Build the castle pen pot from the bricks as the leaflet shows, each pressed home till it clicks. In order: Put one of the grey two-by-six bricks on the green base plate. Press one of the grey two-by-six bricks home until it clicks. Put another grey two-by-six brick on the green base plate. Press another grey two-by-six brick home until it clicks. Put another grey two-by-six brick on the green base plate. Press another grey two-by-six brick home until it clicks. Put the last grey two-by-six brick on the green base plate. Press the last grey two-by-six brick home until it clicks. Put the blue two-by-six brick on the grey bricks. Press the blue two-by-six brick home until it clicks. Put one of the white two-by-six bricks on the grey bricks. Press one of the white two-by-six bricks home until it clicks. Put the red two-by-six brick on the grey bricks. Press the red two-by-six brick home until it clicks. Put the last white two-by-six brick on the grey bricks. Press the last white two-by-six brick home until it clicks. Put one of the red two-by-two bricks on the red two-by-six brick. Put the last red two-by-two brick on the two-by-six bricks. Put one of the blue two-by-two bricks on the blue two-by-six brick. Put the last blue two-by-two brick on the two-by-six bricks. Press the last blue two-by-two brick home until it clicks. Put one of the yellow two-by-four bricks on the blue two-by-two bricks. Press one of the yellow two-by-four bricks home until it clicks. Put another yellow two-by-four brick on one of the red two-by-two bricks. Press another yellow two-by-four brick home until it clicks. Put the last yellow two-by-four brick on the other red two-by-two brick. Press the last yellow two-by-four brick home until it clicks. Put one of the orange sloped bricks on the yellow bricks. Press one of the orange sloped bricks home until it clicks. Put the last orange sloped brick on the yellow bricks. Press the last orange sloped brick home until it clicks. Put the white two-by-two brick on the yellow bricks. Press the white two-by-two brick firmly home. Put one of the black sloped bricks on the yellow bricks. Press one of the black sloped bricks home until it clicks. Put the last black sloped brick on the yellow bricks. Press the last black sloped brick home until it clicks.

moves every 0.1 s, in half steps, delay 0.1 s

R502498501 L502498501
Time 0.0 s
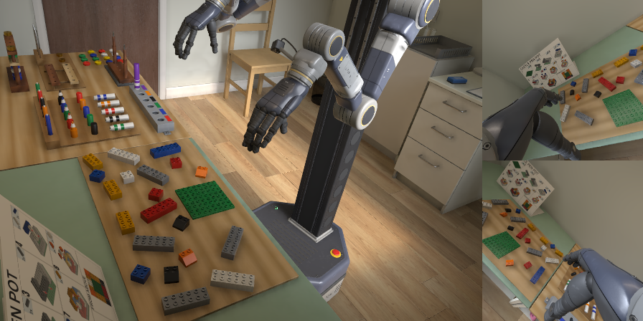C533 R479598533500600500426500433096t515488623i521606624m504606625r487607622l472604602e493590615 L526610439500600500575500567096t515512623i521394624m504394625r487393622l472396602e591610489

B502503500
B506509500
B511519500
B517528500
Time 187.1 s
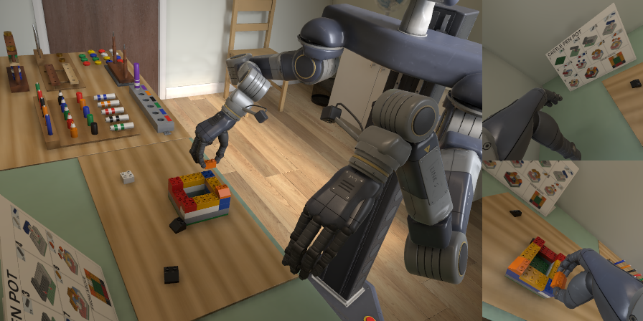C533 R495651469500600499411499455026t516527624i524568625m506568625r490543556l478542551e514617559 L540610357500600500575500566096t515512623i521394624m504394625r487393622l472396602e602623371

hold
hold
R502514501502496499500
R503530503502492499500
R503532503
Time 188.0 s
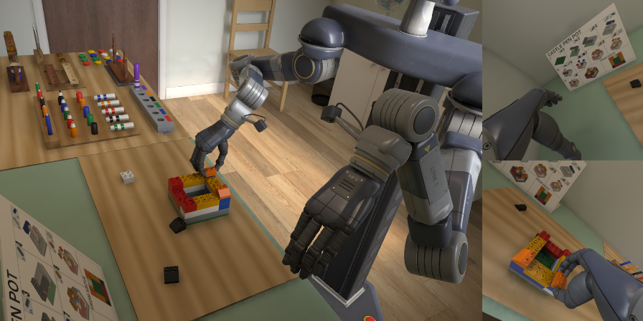C533 R495658470500600501413500451026t515527624i523568625m506568625r490543556l478542551e516618561 L540610357500600500575500566096t515512623i521394624m504394625r487393622l472396602e602623371

R499500502
R501500504t502527490i499487496m499488495
R505500505
R505502503
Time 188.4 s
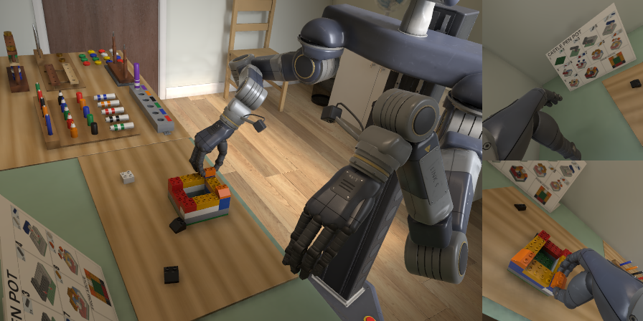C533 R495658470500600500413500451026t516527624i524568625m506568625r490543556l478542551e517618561 L540610357500600500575500566096t515512623i521394624m504394625r487393622l472396602e602623371

R504504499498500501500t502529489i498484495m500485494
R502508499496500499500t503531488i498483495m500484494
R501514502493500498500
Ri498483495
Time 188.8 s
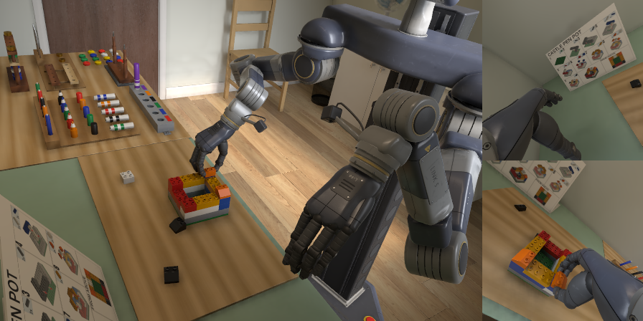C533 R495659470500600498413499451025t516527624i524568625m507568624r490543556l478542551e519619563 L541609357500600500575500566096t515512623i521394624m504394625r487393622l472396602e602623371

R500510500499500498500
hold
hold
Rt502525492i498487497m499488496
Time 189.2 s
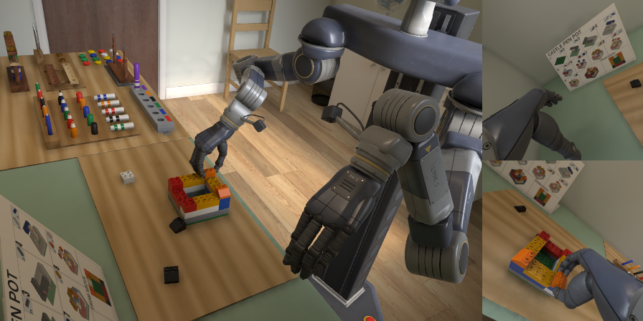C533 R495659470500600497413499451026t516527624i523568625m507567624r490543556l478542551e520619563 L541610357500600500575500566096t515512623i521394624m504394625r487393622l472396602e602623371

R501506502t500509498i499496499m500496499
R501504502t500499500i500501500m500501500
R501502502t500498500i500502500m500502500
R502500501499500498500t500497500i500503500m500503500
R502494501t500497500i500504500m500504500
R501476502500496500500i500504500
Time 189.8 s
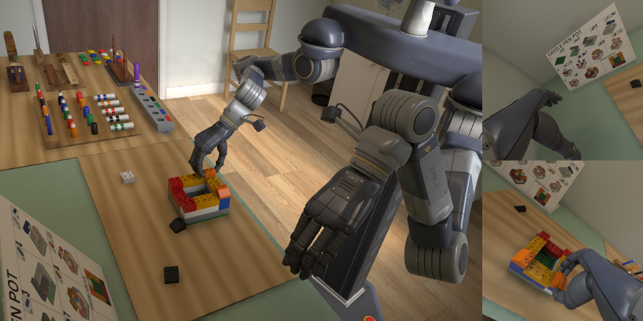C533 R495659470501600497413500451032t516523624i523570625m507570624r490543556l478542551e520619563 L540610357500600500575500566096t515512623i521394624m504394625r487393622l472396602e602623371

R501460502500486500500t500497500i500501500r500498502l500499501
R501466504502468499500r500499504l500499503
R497480505503452497500t500499500r500498507
R496488507503438497500m500500501l501499505
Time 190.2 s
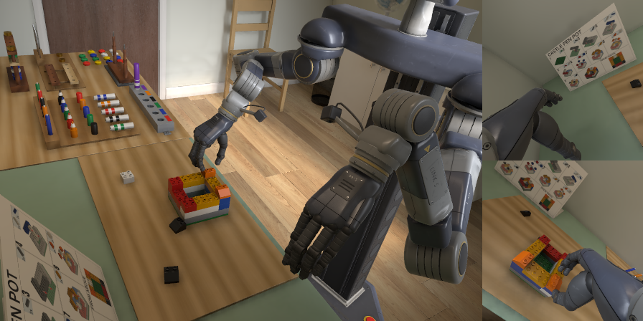C533 R495653470502600498422501437037t515521624i523572625m507573624r490542559l478541553e520611567 L540610357500600500575500566096t515512623i521394624m504394625r487393622l472396602e602623371

R496490509504428499500i500501500r500500504
R496492509504424499500r500500502l500500503
R496494507504424499500r500500502l500500502
R496494507504424501500
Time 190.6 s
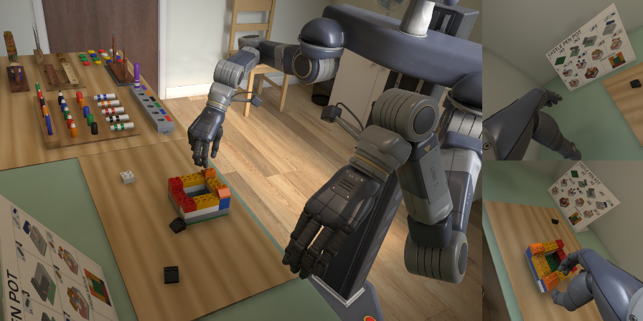C533 R493651473503600504466505406037t515520624i523573625m507573625r490541564l478540557e520601570 L540610357500600500575500566096t515512623i521394624m504394625r487393622l472396602e602623371

R498498509504424501500r500500502
R500500508502424501500r500499501l501500501
R500502506502428501500
R500508506502442501500l500499501
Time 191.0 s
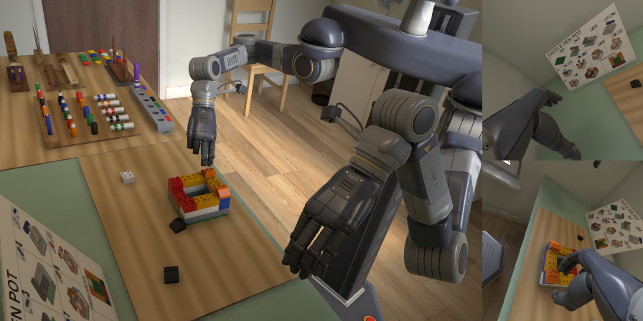C533 R492651474500600507522507403038t515520624i523573625m507573625r490540566l479540559e513603564 L540610357500600500575500566096t515512623i521394624m504394625r487393622l472396602e602623371

R500512506502458501500e475500476
R501510504502476501500
R502510501
R504514501
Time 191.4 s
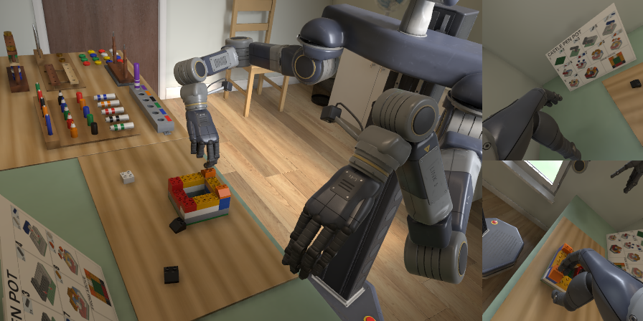C533 R491653475497600508547509412038t515520624i523573625m507573625r490540566l478539560e510604561 L540610357500600500575500566096t515512623i521394624m504394625r487393622l472396602e602623371

R502518501
R502520501m500501500
R501522502i501503501
R501524502m500505502
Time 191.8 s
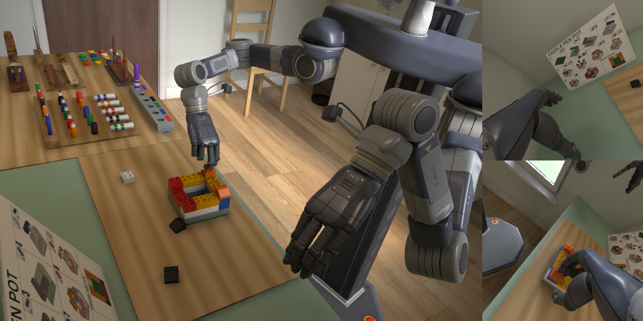C533 R492655475497600507547508412033t515520624i523568624m506568623r490540566l478539560e511605561 L541609357500600500575500566096t515512623i521394624m504394625r487393622l472396602e602623371

R501526502i502508502m500507503
Ri502510502m499509504
Ri502512502m499510505
Ri502513503m499511506
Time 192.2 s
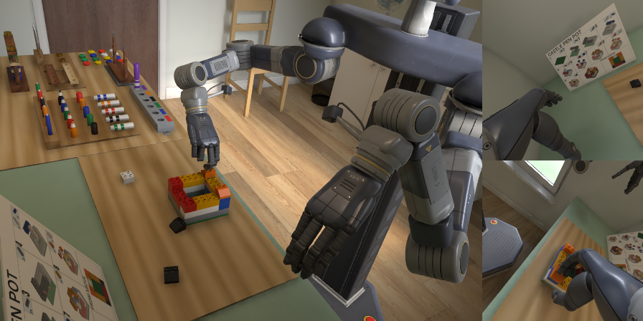C533 R492655475497600506547506412031t515521624i523566624m506568622r490540566l478539560e511606561 L541610357500600500575500566096t515512623i521394624m504394625r487393622l472396602e602623371

Ri502515503m499513507
R501520502i502516503m500514507
R499502504i502516502m500514506
R498484507i502516501m500515506e494478502
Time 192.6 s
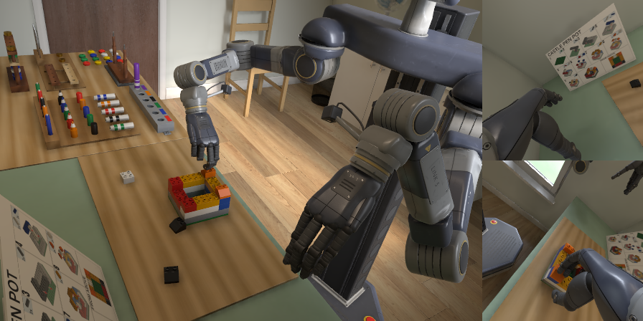C533 R491655476497600506547506412034t515521624i524570626m506570624r490540566l478539560e511606562 L541610357500600500575500566096t515512623i521394624m504394625r487393622l472396602e602623371

R504482499i502513500
R510488491
R510498493i499494500m500503500
R504508499i498490499m500495497
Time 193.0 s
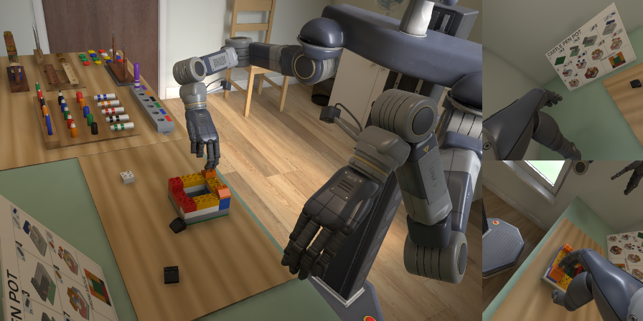C533 R491652475497600508547508412048t515520624i526584626m506583629r490540566l478539560e510603561 L540610357500600500575500566096t515512623i521394624m504394625r487393622l472396602e602623371

R502514501i498490499m500491496
R501520502m500490496
R499522504m500490498
R498526507m500490498
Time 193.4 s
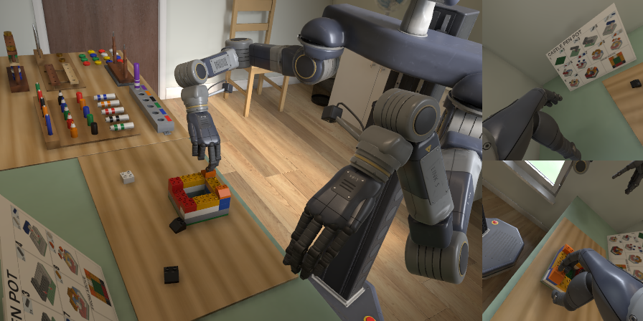C533 R492654474497600507547507412040t515520624i524573625m506578626r490540566l478539560e511605561 L541609357500600500575500566096t515512623i521394624m504394625r487393622l472396602e602623371

R496530509
R495534512m501491498
R494534514m501492499
Ri501505503m501492499
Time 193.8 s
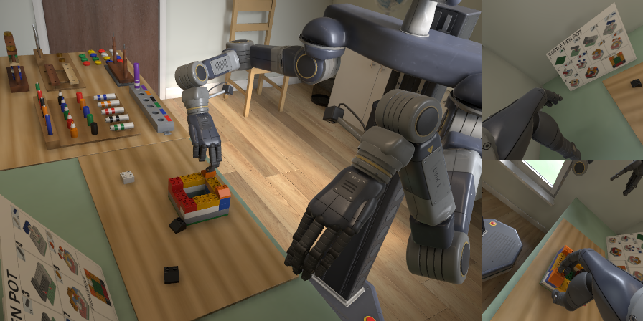C533 R493654473498600505547505412036t515521624i523569623m506574625r490540566l478539560e511606561 L541610357500600500575500566096t515512623i521394624m504394625r487393622l472396602e602623371

Ri501506503
Ri501507503
R492528517i501509503
R490506522i501509504m500492499
R488484524i501510504e498474507
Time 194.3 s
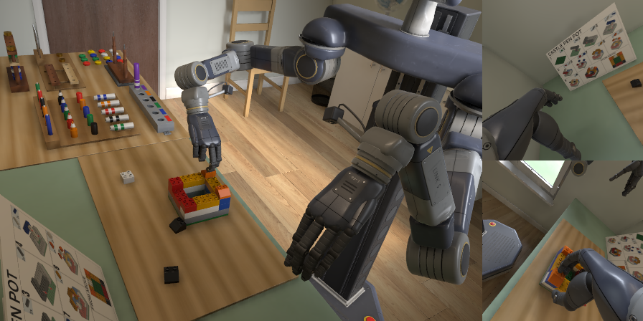C533 R492653474498600506547506412038t515521624i524571625m507576626r490540566l478539560e511606561 L541610357500600500575500566096t515512623i521394624m504394625r487393622l472396602e602623371

R495484512
R505496496i500503500m500494498
R509504493i499496498m500504500
R506508498501500502500i499495498m500506501
